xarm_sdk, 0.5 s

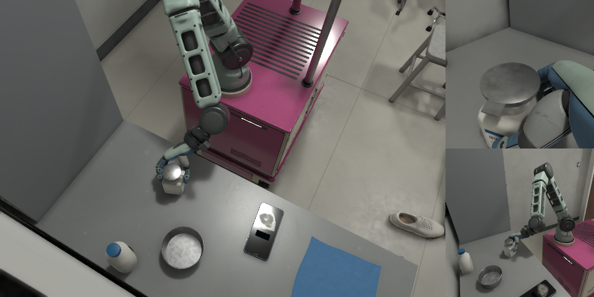R 838 44 850, 60 25 -76, 39 -92 0, 56, tips 13 5 105, 18 73 106, 3 74 105, -10 74 102, -24 78 91. Camera 1148 352 1766, -44 -22 -87, -48 88 2
arm.set_servo_cartesian([838.4, 44.4, 850.3, 179.9, -40.8, 22.8])
arm.set_gripper_position(590)
arm.move_thumb(12.6, 4.7, 104.7)
arm.move_index(17.6, 72.7, 105.7)
arm.move_middle(3.4, 73.9, 105.3)
arm.move_ring(-10.5, 73.8, 102.3)
arm.move_little(-23.7, 77.9, 90.7)

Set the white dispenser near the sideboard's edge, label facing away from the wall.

arm.set_servo_cartesian([838.0, 44.5, 858.5, 179.9, -40.8, 22.9])
arm.set_gripper_position(378)
arm.move_thumb(14.8, 36.9, 99.3)
arm.move_index(17.2, 56.2, 104.2)
arm.move_middle(3.4, 64.9, 104.3)
arm.move_ring(-10.5, 68.1, 102.3)
arm.move_little(-23.2, 69.6, 91.3)
